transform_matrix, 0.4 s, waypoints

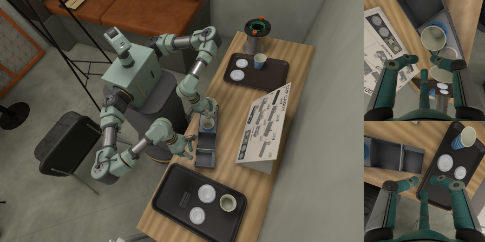R 485 -268 211, 41 0 -91, 0 -100 0, 28, tips 0 -22 147, 19 11 146, -19 11 146. L 473 -11 182, 37 12 -92, -89 -25 -39, 30, tips 0 23 147, 20 -11 147, -20 -12 147. Base. Camera 706 -468 1130, -32 33 -89, 88 45 -15
right matrix: 0.912 0.001 0.410 0.485 0.000 -1.000 0.002 -0.268 0.410 -0.002 -0.912 0.211; gripper: 0.028; thumb: 0.000 -0.022 0.147; index: 0.019 0.011 0.146; middle: -0.019 0.011 0.146
left matrix: 0.273 -0.886 0.374 0.473 -0.962 -0.247 0.117 -0.011 -0.011 -0.392 -0.920 0.182; gripper: 0.030; thumb: 0.000 0.023 0.147; index: 0.020 -0.011 0.147; middle: -0.020 -0.012 0.147
base: 0.000 0.000 0.000

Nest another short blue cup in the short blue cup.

right matrix: 0.912 0.001 0.410 0.485 0.000 -1.000 0.001 -0.268 0.410 -0.001 -0.912 0.211
left matrix: 0.367 -0.849 0.381 0.513 -0.930 -0.334 0.151 0.143 0.000 -0.410 -0.912 0.187; index: 0.020 -0.012 0.146
